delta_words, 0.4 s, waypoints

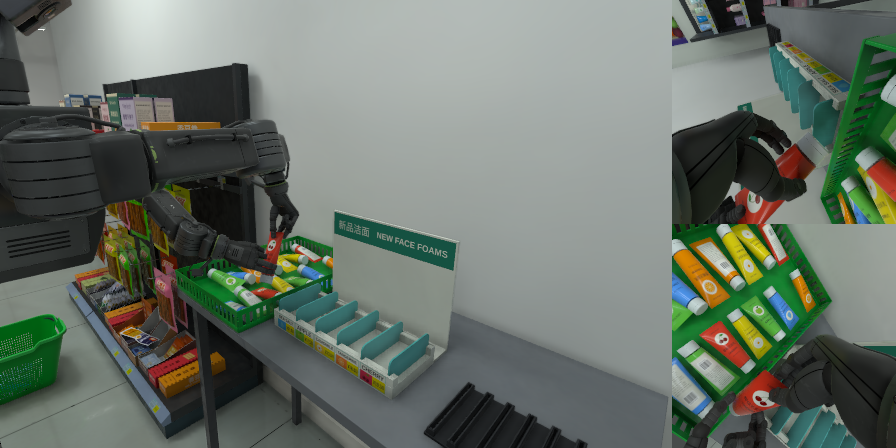R -158 318 957, -20 86 -47, 60 48 64, 3, tips 13 30 105, 20 45 106, 5 46 105, -8 33 50, -18 33 45. L -182 388 905, 55 50 66, -78 4 62, 39, tips 13 -13 105, 20 -65 106, 6 -65 105, -8 -35 47, -18 -35 43. Base. Camera 535, 0 28 96, 100 -1 0

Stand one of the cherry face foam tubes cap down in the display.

R right 24 up 2 near 23 tipaway 3 cw 1 tipright 2 close 3t502515495i498492497m500494497r500500498l500501498 L left 25 up 7 near 21 tipnear 9 ccw 8 open 5t500502500i500499500m500497500r500502506l501501506 B500500500
